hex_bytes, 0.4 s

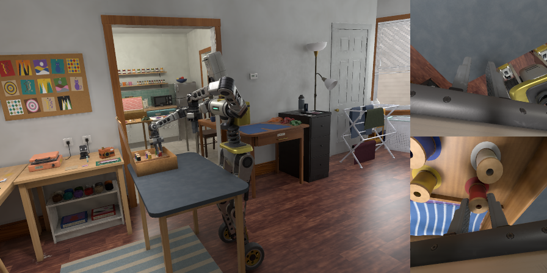R -408 523 1934, 18 97 -14, 61 0 79, 29. L -84 295 1544, 0 100 0, 36 0 93, 26. Base. Camera 1416, -2 21 98, 100 7 0

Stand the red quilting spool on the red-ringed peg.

817801856800800800D1D800800800800800800C47800800800
